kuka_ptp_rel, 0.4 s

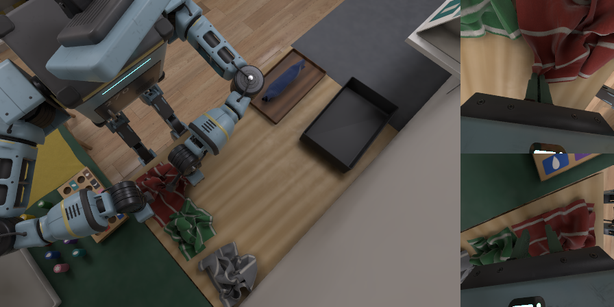R joints 100 54 -89 124 -104 86 -9, 401 -227 65, 1 -1 -100, -99 17 -1, 32. L joints 99 8 -93 95 75 -86 -4, 415 -40 35, -1 -1 -100, -100 4 1, 2. Torso joints 425. Base. Camera 690 -111 1004, -23 23 -94, 70 71 0

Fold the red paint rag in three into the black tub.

R: PTP_REL {A1 -0.55, A2 -2.85, A3 -0.33, A4 -6.06, A5 -0.09, A6 -1.44, A7 -8.53}
L: GRIP(0.0)
